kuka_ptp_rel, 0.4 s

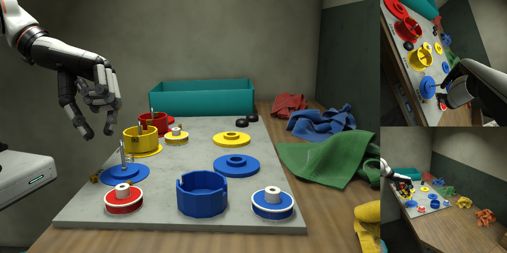R joints -3 -29 141 15 26 -69, 488 50 918, 33 -27 -90, 74 67 7, 5, tips 21 47 177, 22 86 178, 9 62 105, -14 57 93, -30 56 84. Torso joints 355. Base. Camera 898 -397 1095, -40 87 -30, 92 40 -5

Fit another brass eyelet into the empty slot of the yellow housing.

PTP_REL {A1 10.03, A2 3.20, A3 -1.31, A4 20.04, A5 13.40, A6 -40.33}
GRIP(5.2)
